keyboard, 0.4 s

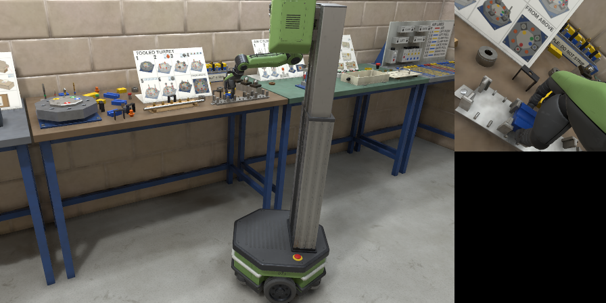R 31 567 2058, 4 100 1, -49 2 87, 21, tips 20 22 124, 20 70 126, 6 45 63, -10 43 56. Base. Camera 1472, 1 41 91, 100 -3 0

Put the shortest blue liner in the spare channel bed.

> f9 x15
